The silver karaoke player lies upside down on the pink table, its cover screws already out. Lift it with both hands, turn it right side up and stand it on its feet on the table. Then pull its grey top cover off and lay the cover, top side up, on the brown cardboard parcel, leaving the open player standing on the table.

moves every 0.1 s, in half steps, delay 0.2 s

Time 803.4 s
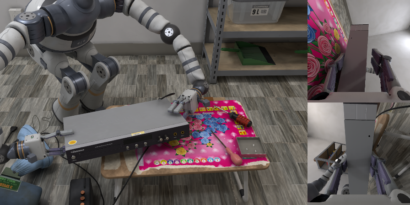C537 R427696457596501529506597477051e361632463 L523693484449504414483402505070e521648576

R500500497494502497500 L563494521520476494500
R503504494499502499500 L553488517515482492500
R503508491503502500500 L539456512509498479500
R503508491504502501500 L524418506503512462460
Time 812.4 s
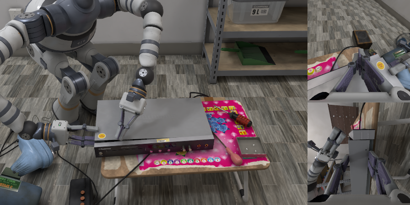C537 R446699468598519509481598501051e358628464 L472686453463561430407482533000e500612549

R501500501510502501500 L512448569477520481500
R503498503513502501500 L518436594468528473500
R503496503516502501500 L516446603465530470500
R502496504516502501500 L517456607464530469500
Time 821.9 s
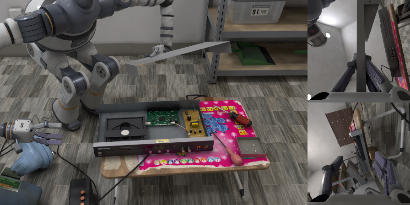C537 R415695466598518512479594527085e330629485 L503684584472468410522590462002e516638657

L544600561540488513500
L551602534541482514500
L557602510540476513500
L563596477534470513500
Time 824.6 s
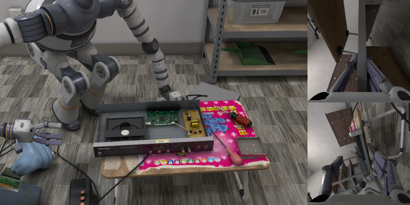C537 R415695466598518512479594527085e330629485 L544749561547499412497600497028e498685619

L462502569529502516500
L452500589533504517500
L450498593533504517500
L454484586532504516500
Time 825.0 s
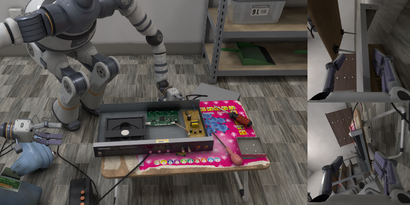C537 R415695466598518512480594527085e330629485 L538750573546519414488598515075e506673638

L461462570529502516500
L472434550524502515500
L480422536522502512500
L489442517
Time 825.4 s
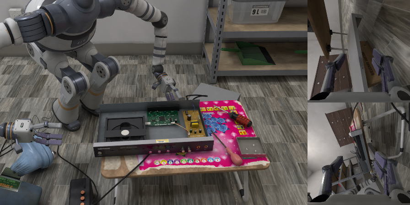C537 R415695466598518512480594527085e330629485 L531745586543539419478592533075e512654653

hold
L500498500499502501500
hold
hold
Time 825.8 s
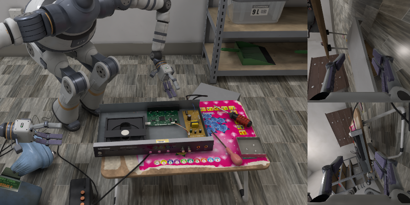C537 R415695466598518512479594527085e330629485 L529735589541547422475588540075e514645657

hold
hold
hold
hold
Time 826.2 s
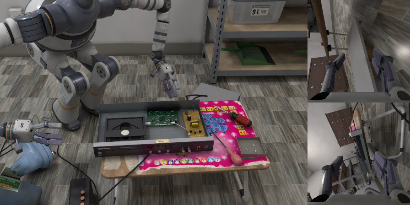C537 R415695466598518512479594527085e330629485 L529735589540547421474588540075e514645657

hold
hold
hold
hold
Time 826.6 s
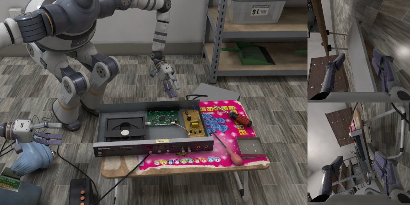C537 R415695466598518512480594527085e330629485 L529735589540547421474588540075e514645657

hold
hold
hold
hold
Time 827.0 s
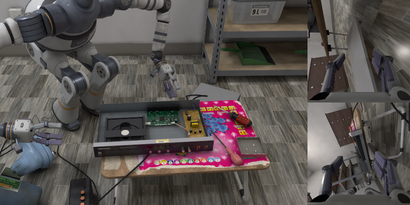C537 R415695466598518512480594527085e330629485 L529735589540547421474588540075e514645657

done
